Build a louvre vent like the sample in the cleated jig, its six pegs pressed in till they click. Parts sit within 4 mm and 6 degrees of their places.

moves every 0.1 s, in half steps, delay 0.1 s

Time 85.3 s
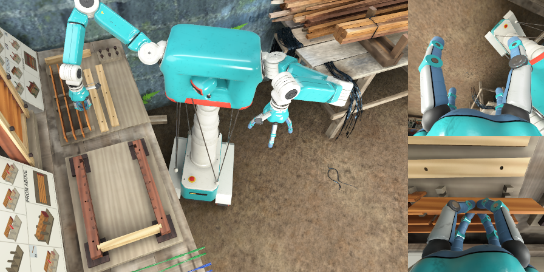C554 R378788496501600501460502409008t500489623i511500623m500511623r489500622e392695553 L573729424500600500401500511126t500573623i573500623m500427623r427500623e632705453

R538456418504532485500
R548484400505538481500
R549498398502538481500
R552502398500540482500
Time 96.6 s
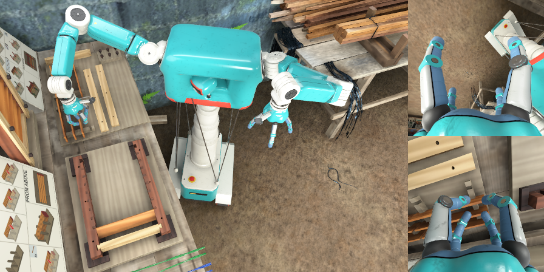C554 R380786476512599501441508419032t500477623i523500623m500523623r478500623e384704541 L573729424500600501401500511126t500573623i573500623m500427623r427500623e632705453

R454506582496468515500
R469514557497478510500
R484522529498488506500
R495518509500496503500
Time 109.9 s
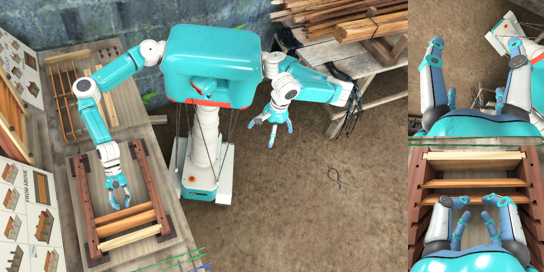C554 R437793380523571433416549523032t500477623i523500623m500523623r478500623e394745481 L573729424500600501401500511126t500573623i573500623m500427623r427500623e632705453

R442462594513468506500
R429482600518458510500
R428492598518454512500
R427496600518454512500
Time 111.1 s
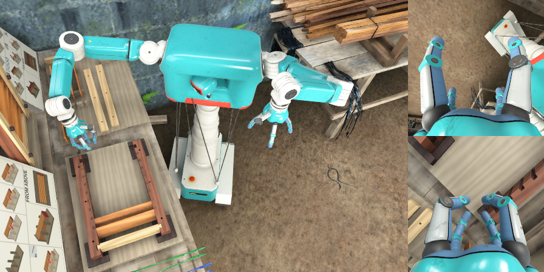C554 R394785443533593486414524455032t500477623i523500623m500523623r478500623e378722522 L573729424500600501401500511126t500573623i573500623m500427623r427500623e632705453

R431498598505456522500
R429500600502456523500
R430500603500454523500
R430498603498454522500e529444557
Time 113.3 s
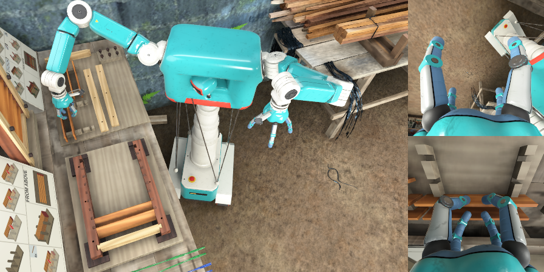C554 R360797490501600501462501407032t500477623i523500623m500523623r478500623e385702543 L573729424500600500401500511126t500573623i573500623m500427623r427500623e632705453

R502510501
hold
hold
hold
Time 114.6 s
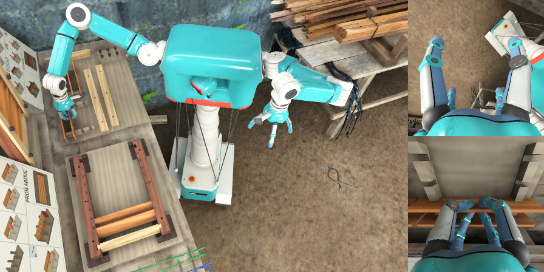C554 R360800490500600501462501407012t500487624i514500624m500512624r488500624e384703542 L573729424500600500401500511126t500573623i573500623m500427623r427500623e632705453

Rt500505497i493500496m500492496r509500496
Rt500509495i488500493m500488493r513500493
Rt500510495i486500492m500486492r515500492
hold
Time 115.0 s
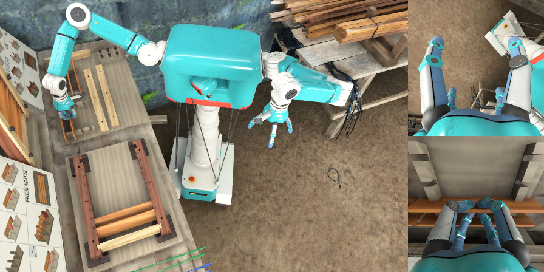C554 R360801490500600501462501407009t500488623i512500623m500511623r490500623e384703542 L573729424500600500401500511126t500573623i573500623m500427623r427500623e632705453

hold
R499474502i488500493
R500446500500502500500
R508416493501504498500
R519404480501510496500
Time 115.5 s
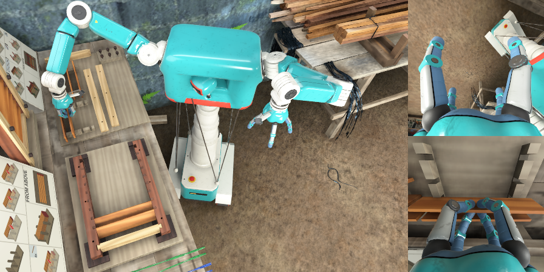C554 R360795490500600501462501408009t500488623i512500623m500510623r490500623e386701544 L573729424500600501401500511126t500573623i573500623m500427623r427500623e632705453

R539428449503526487500
R558462419505540481500
R570490405505548475500
R572498402502550476500
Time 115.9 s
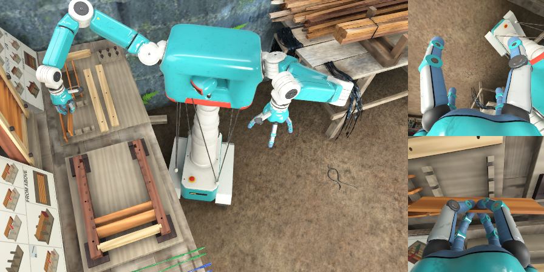C554 R368781480509600503446507416009t500488623i512500623m500510623r490500623e385702542 L573729425500600500401500511126t500573623i573500623m500427623r427500623e632705453

R574502403499550476500
R573502404498548477500
R574502403496550476500
R573502404493550477500
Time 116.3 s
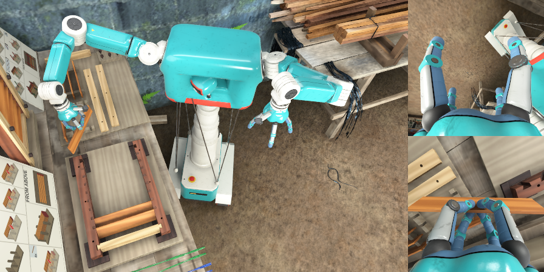C554 R384782458526597497422519440009t500488623i512500623m500510623r490500623e379714530 L573729424500600500401500511126t500573623i573500623m500427623r427500623e632705453

R573502404490550477500
R571502406489550478500e498534455
R574502406488550480500e501528457
R574502406484548482500e504528454
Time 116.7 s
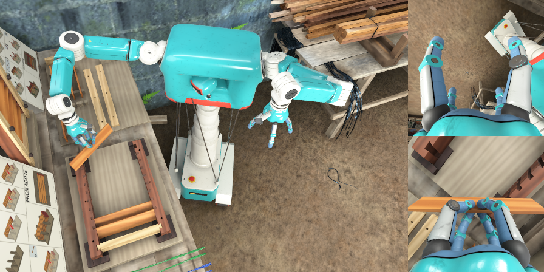C554 R400783437537591479409531471009t500488623i512500623m500510623r490500623e377724519 L573729424500600500401500511126t500573623i573500623m500427623r427500623e632705453

R574504406483548483500
R574502406483550483500
R577504405481550485500
R573504407479548488500
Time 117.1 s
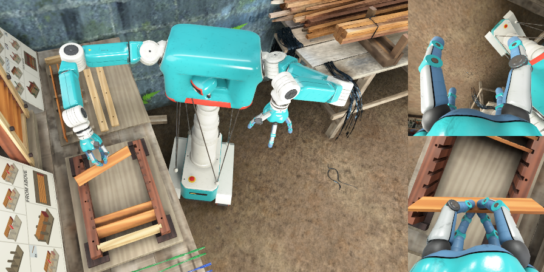C554 R416784415537582456409541500009t500488623i512500623m500510623r490500623e379731508 L573729424500600500401500511126t500573623i573500623m500427623r427500623e632705453

R563508420482540490500
R549510437485530493500
R530514457490518497500
R516518474
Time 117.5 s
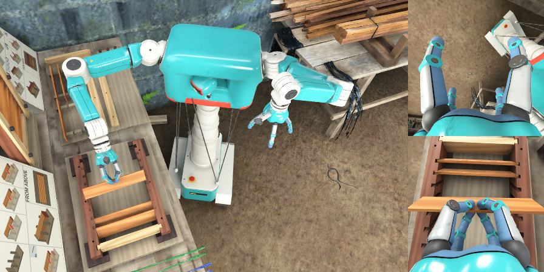C554 R430786397527573437415549520008t500488623i512500623m500510623r490500623e384737495 L573729424500600500401500511126t500573623i573500623m500427623r427500623e632705453

R503510490
hold
hold
hold
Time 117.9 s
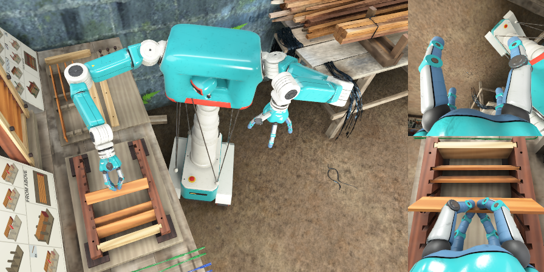C554 R432788393525572435416549522008t500488623i512500623m500510623r490500623e386740492 L573729424500600501401500511126t500573623i573500623m500427623r427500623e632705453

hold
Rt500509495i488499494r513499493
Ri488499494r513499493
Ri488499494r513499493
Ri488499493m500488493r513499492
Ri488499493r513499492
R500498500i488499493r513499492
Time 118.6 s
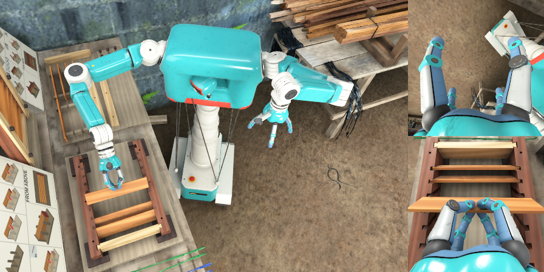C554 R431788393525572435416549522008t500488623i512500623m500510623r490500623e385740492 L573729424500600501401500511126t500573623i573500623m500427623r427500623e632705453

R501500498501498498500i488499494r513499493
R504504495503496497500i488499494r513499493
R505504494i488499494r513499493
R505504494501498498500i488498494r513498493
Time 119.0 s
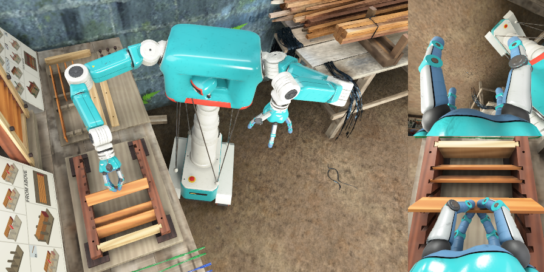C554 R432789392527572436416550521008t500488623i512500623m500510623r490500623e386741491 L573729424500600501401500511126t500573623i573500623m500427623r427500623e632705453

R502506494i488498493r513498493
R502506494i488498493r513498493
R503506497i488498493r513498493
R501504498i488498494r513498493
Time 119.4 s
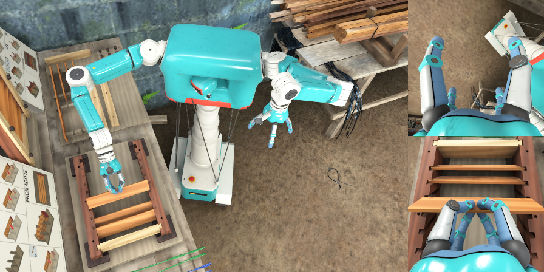C554 R433791391528572437416550521008t500488623i512500622m500510623r490500623e387742490 L573729424500600501401500511126t500573623i573500623m500427623r427500623e632705453

R500504500i488498494r513498493
R500504500i488498494m499488494r513498493
R501504498i488498494r513498493
R503504497i488498494r513498493
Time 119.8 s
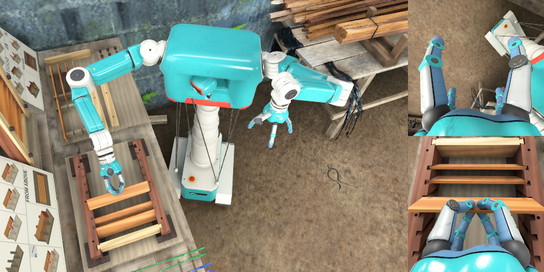C554 R433793390528572437416550521008t500488623i512500623m500510623r490500623e387743489 L573729424500600501401500511126t500573623i573500623m500427623r427500623e632705453

R504504495i488498494r513498493
R502506494i488498493r513498493
R502506494i488498493r513498493
R502506494i488498493r513498493
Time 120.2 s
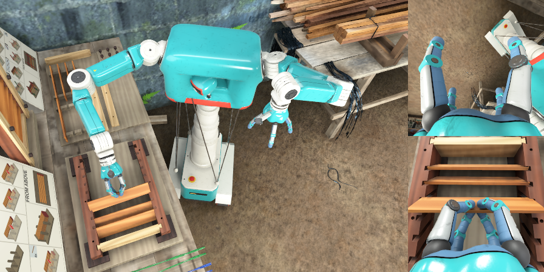C554 R433794389528572437416550521008t500488623i512500623m500510623r490500623e388744488 L573729424500600501401500511126t500573623i573500623m500427623r427500623e632705453

R505504494i488498494r513498493
R505504494i488498494r513498493
R502506494i488498494r513498493
R502504494i488498494r513498493
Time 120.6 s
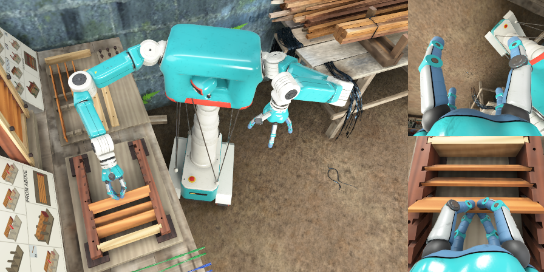C554 R434796387528572437416550521008t500489623i512500623m500510623r490500623e390746486 L573729424500600501401500511126t500573623i573500623m500427623r427500623e632705453

R504504495i488498494r513498493
R502506494i488498494r513498493
R502506494i488498493r513498493e506498489
R503506493i488498493r513498493e505498494
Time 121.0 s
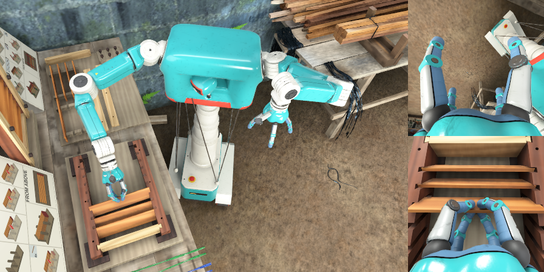C554 R435798385528572437416550521008t500488623i512500623m500510623r490500623e391747485 L573729424500600500401500511126t500573623i573500623m500427623r427500623e632705453

R504504495i488498494m499488494r513498493
R504504495i488498494m499488494r513498493
R502504494i488498494m499488494r513498493
R502506494i488498493m499488493r513498493
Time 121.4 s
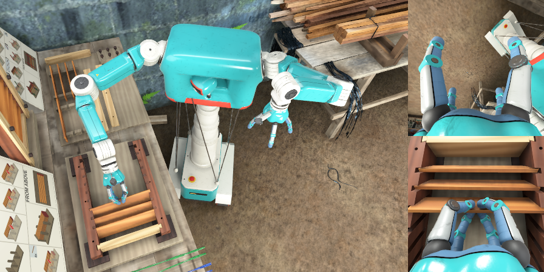C554 R435800384528572437416550521008t500488623i512500623m500510623r490500623e392747483 L573729424500600500401500511126t500573623i573500623m500427623r427500623e632705453

R502504494i488498493m499488493r513498493
R503502497i488498493m499488493r513498493
R501500498i488498494m499488494r513498493
Ri488498494m499488494r513498493
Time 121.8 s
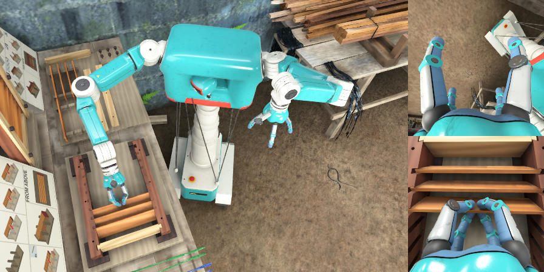C554 R436801383528572437416550521008t500489623i512500622m500510623r490500623e393748482 L573729424500600500401500511126t500573623i573500623m500427623r427500623e632705453

Rt500509495i488498494m499488494r513498493
Ri488498494m499488494r513498493
Ri489498494m499489494r512498493
Rt500504498i494499497m500494497r506499497
Rt500499500i501500500m500501500r499500500
Rt500498500i502500500m500502500r498500500
Rt500497500i503500500m500503500r497500500
Rt500497500i503500500m500504500r496500500
Rt500491500i509500500m500511500r489500500
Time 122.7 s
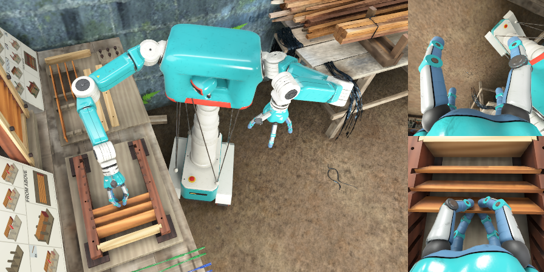C554 R436801383528572437416550521014t500485623i515500623m500513623r487500623e393748482 L573729424500600501401500511126t500573623i573500623m500427623r427500623e632705453

Rt500491500i510500500
Rt500494500i507500500m500507500r493500500
Ri502500500
hold
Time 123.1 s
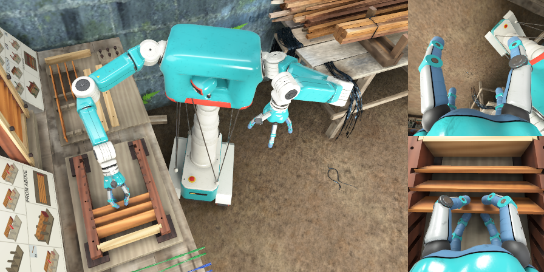C554 R436801383528572437416550521032t500477623i523500623m500522623r478500623e393748482 L573729424500600501401500511126t500573623i573500623m500427623r427500623e632705453

R497486510
R491470524
R482448542
R476426558
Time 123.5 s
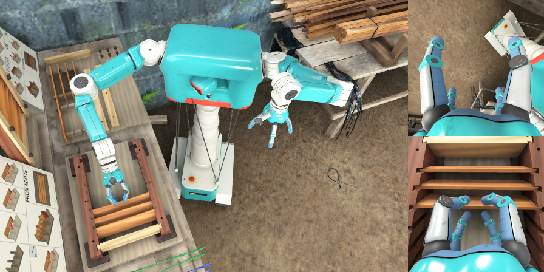C554 R434797386528572437416550521032t500477623i522500623m500523623r477500623e391747484 L573729424500600501401500511126t500573623i573500623m500427623r427500623e632705453

R462428569505490504500
R444450581511474506500
R429474587514462509500
R424490588517458511500
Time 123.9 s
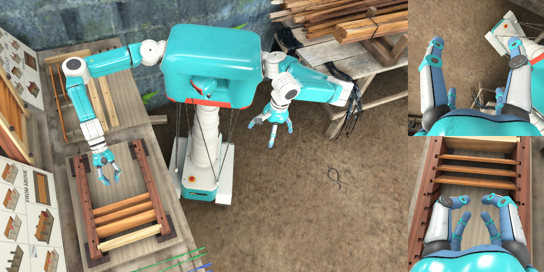C554 R425785401532576444413547513032t500477623i522500623m500523623r477500623e383737497 L573729424500600501401500511126t500573623i573500623m500427623r427500623e632705453

R423496589517454514500
R423496589516452515500
R421498588514454514500
R423498589513456516500
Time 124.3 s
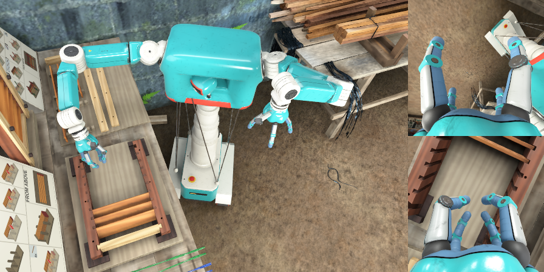C554 R408785421539585465408537488032t500477623i522500623m500523623r477500623e379731509 L573729424500600501401500511126t500573623i573500623m500427623r427500623e632705453

R424498588513456519500
R424498588512454520500
R424498588509454520500
R423498589506456521500
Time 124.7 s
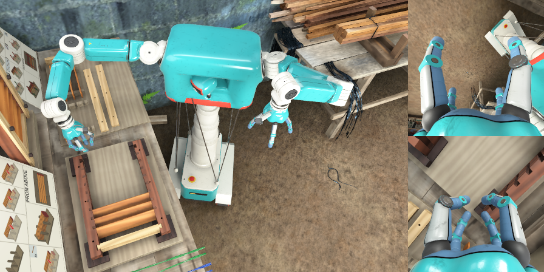C554 R392785440535593486412527460032t500477623i522500623m500523623r477500623e377726518 L573729424500600501401500511126t500573623i573500623m500427623r427500623e632705453

R424498590504456521500
R424500590504454521500
R425500589502454523500
R425498589500456523500
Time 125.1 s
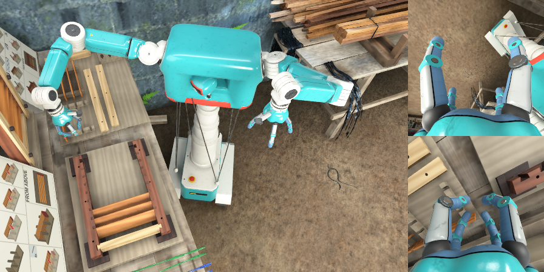C554 R375785459523597498427516434032t500477623i522500623m500523623r477500623e378718528 L573729424500600501401500511126t500573623i573500623m500427623r427500623e632705453

R424498590498456524500
R424498590497456523500
R432502581496460520500e521460538
R443506570497466516500
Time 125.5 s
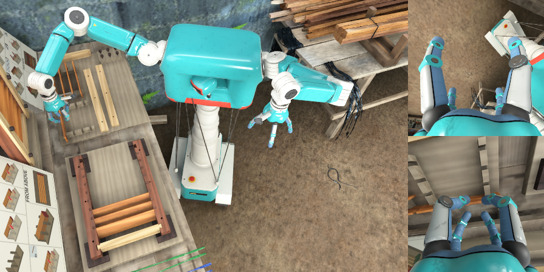C554 R358785478507600501449504414032t500477623i522500623m500523623r477500623e382706538 L573729424500600501401500511126t500573623i573500623m500427623r427500623e632705453

R463514545497476510500
R482522522
R495518506500496503500
R499508502
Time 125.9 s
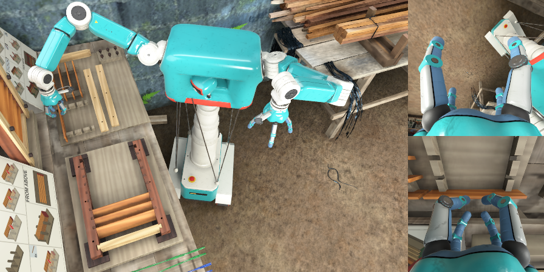C554 R351789486501600500462500407032t500477623i522500623m500523623r477500623e385703542 L573729424500600500401500511126t500573623i573500623m500427623r427500623e632705453

R499500502500500500500
hold
hold
hold
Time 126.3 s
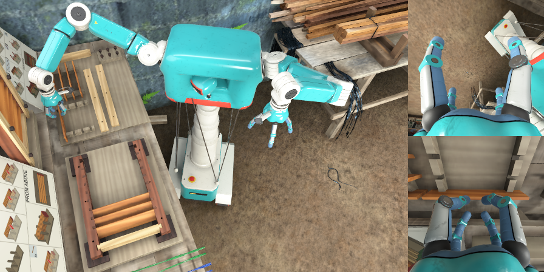C554 R351790486501600500463500407032t500477623i522500623m500523623r477500623e384703542 L573729424500600500401500511126t500573623i573500623m500427623r427500623e632705453

hold
R503510500500502500500
R504526501503502500500
R503536503
R502538501
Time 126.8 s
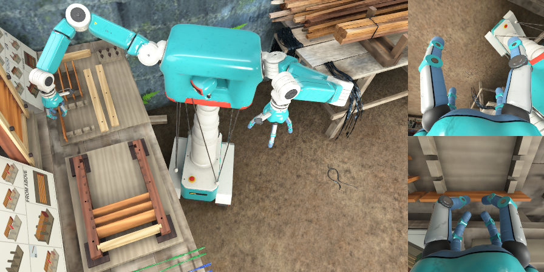C554 R352793486501600501462501408032t500477623i522500623m500523623r477500623e384704541 L573729424500600500401500511126t500573623i573500623m500427623r427500623e632705453

R500530500
R500522500
R499510502
hold
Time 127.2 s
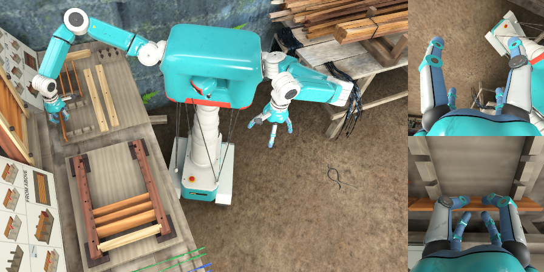C554 R352800486501600501462502408032t500477623i522500623m500523623r477500623e382707539 L573729424500600500401500511126t500573623i573500623m500427623r427500623e632705453

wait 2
Rt500504500i496500501m500495500r505500500
hold
Rt500504500i496500500m500495500r505500500
Rt500504500i494500500m500495500r506500500
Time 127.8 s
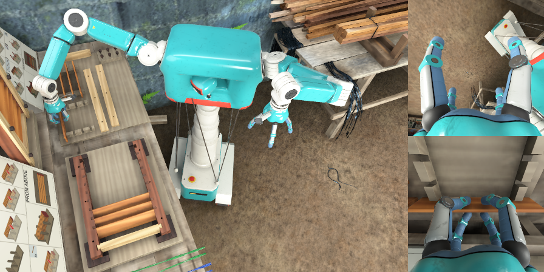C554 R352800486501600501462502408027t500480623i520500623m500520623r480500623e382708539 L573729424500600500401500511126t500573623i573500623m500427623r427500623e632705453

Rt500504500i494500500m500495500r505500500
Rt500504500i495500500m500495500r506500500
Rt500504501i494500500m500494500r506500500
Rt500504501i494500500m500494500r506500500
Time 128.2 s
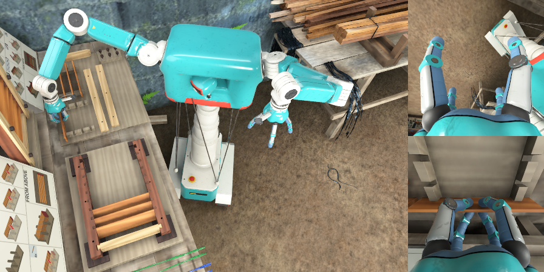C554 R352800486501600501462502408017t500484623i514500624m500515623r486500624e382708539 L573729424500600500401500511126t500573623i573500623m500427623r427500623e632705453

Rt500505500i499500499m500494499r501500499
Rt500502499i496500498m500496498r504500498
Rt500505497i490500495m500491495r510500495
Rt500508495i485500492m500487492r515500492
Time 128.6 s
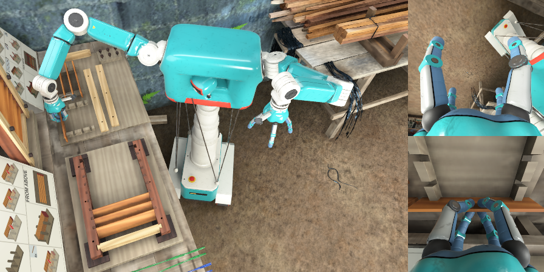C554 R352800486501600501462502408011t500487624i513500624m500512624r488500624e382707539 L573729424500600500401500511126t500573623i573500623m500427623r427500623e632705453

Rt500510495i484500492m500486492r515500492
Rt500509495i485500492
hold
hold
R502476501
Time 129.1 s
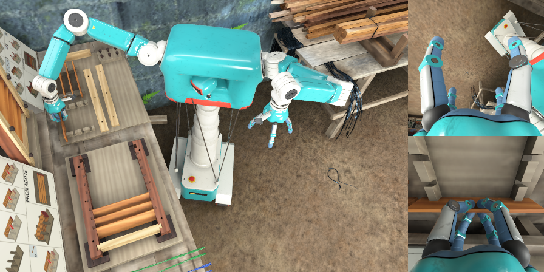C554 R352800486501600501462502408009t500488623i511500623m500510623r490500623e382708539 L573729424500600500401500511126t500573623i573500623m500427623r427500623e632705453

R502450501
R507418495500504500500
R515404484501510496500
R538426459503524487500
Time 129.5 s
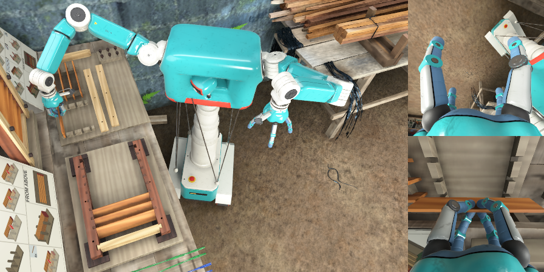C554 R353788485501600501460502408009t500488623i511500623m500510623r490500623e384704541 L573729424500600500401500511126t500573623i573500623m500427623r427500623e632705453

R561460434504540480500
R574486418503546477500
R578498414503548477500
R579502415502550476500
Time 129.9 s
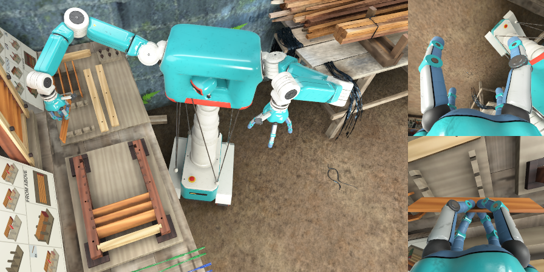C554 R366781471516599502437511423009t500488623i511500623m500510623r490500623e382707537 L573729424500600500401500511126t500573623i573500623m500427623r427500623e632705453

R578502417497550475500
R580502418495550475500
R580502418493550477500
R581502416490550477500
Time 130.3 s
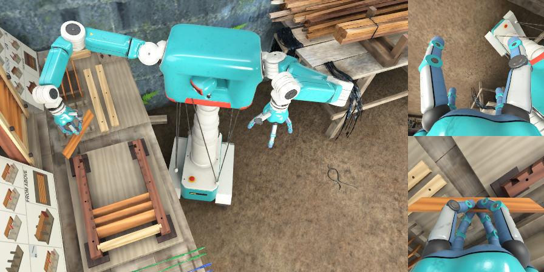C554 R384782452532594491416524451009t500488623i511500623m500510623r490500623e378717528 L573729424500600500401500511126t500573623i573500623m500427623r427500623e632705453

R580502418489550476500
R580502418488550477500
R580502418485550480500
R580502418483550483500
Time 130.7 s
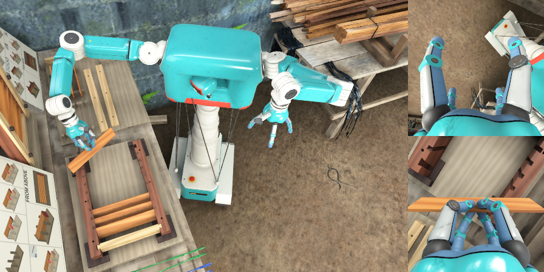C554 R401783434540587471408535481009t500488623i511500623m500510623r490500623e377724521 L573729424500600500401500511126t500573623i573500623m500427623r427500623e632705453

R581504419481550485500e502522466
R577504421480548486500e506516458
R575504424480546486500e510522446
R565506432483540489500e510530446
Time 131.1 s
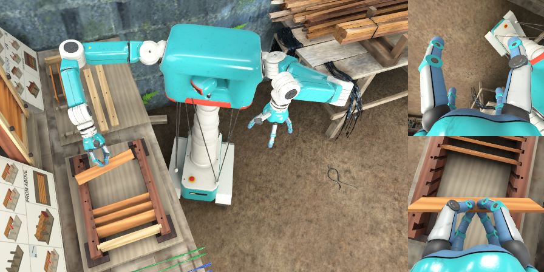C554 R418784415533577446411545509009t500488623i511500623m500510623r490500623e378728513 L573729424500600500401500511126t500573623i573500623m500427623r427500623e632705453

R555510442485530493500
R535514457491518495500
R519516474497508497500
R504512488
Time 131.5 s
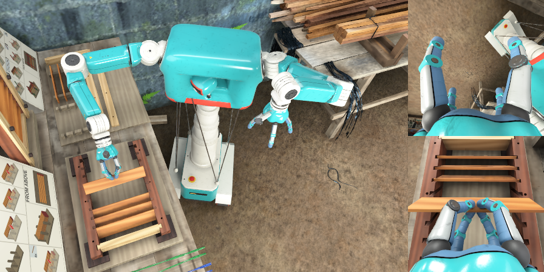C554 R428787403526571435416550521009t500488623i511500623m500510623r490500623e381735502 L573729424500600500401500511126t500573623i573500623m500427623r427500623e632705453

hold
R499498502
hold
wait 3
R502498501499500502500
